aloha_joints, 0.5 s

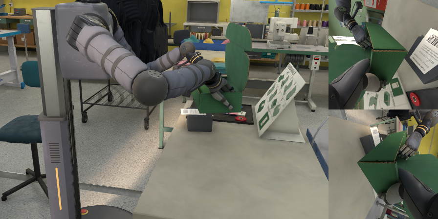R joints 61 50 -73 109 -122 41 137, 578 -122 186, 67 -5 -74, 0 100 -7, 7, tips 13 32 125, 18 53 125, 4 54 126, -13 54 122, -28 51 109. L joints 24 24 -19 111 49 -70 -72, 574 124 194, 69 1 -73, -2 100 0, 7, tips 13 -43 123, 21 -65 124, 4 -65 124, -12 -65 121, -28 -67 109. Torso joints 760. Base. Camera 270 -1285 591, 5 94 -34, 100 -4 2
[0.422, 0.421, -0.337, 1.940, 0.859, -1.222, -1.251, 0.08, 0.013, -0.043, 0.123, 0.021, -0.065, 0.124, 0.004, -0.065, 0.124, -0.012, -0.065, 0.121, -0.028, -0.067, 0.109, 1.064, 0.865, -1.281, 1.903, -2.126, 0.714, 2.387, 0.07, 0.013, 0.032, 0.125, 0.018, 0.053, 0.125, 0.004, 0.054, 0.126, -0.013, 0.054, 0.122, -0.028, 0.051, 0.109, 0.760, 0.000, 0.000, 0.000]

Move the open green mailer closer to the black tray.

[0.419, 0.419, -0.337, 1.942, 0.863, -1.217, -1.252, 0.00, 0.016, -0.071, 0.109, 0.020, -0.058, 0.122, 0.005, -0.057, 0.121, -0.013, -0.061, 0.120, -0.028, -0.066, 0.109, 1.064, 0.860, -1.279, 1.905, -2.134, 0.719, 2.400, 0.00, 0.015, 0.067, 0.109, 0.020, 0.036, 0.118, 0.004, 0.046, 0.122, -0.013, 0.052, 0.121, -0.027, 0.048, 0.108, 0.760, 0.000, 0.000, -0.272]
